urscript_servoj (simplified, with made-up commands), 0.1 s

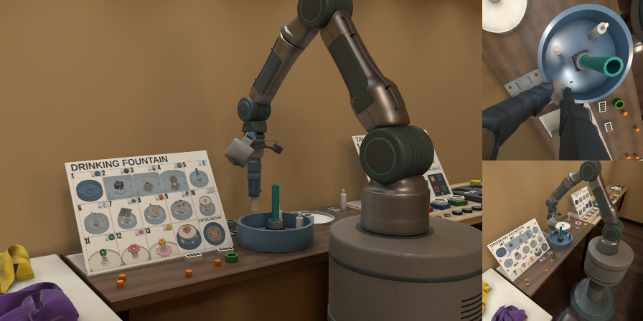R joints 4 27 112 2 41 -44, 523 -28 141, -1 2 -100, -63 78 3, 18. Torso joints 180. Base. Camera -619 1073 470, 73 -67 -14, -68 -74 -1
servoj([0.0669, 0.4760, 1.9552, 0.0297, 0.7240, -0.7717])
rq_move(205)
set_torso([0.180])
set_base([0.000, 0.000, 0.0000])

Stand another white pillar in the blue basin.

servoj([0.0221, 0.4779, 2.0131, 0.0533, 0.6764, -0.8250])
rq_move(255)
set_base([0.000, 0.000, 0.0001])
